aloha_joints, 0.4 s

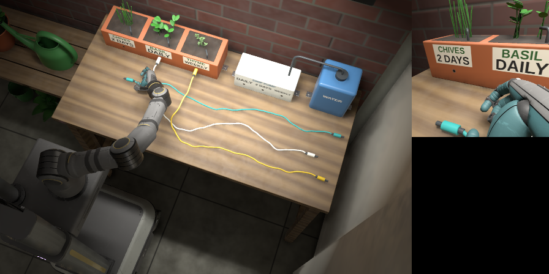R joints 71 70 60 92 5 33 -32, 546 -61 885, -4 73 -68, 100 6 0, 17, tips 14 18 90, 14 61 92, 5 36 62. Torso joints 545. Base. Camera -225 -666 2570, 35 15 -93, 36 -93 -1
[1.243, 1.216, 1.045, 1.602, 0.094, 0.577, -0.565, 0.22, 0.014, 0.018, 0.090, 0.014, 0.061, 0.092, 0.005, 0.036, 0.062, 0.545, 0.000, 0.000, 0.000]

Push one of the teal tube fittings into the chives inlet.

[1.217, 1.249, 1.036, 1.660, 0.092, 0.480, -0.581, 0.22, 0.014, 0.018, 0.090, 0.014, 0.061, 0.092, 0.005, 0.036, 0.062, 0.545, 0.000, 0.000, 0.000]
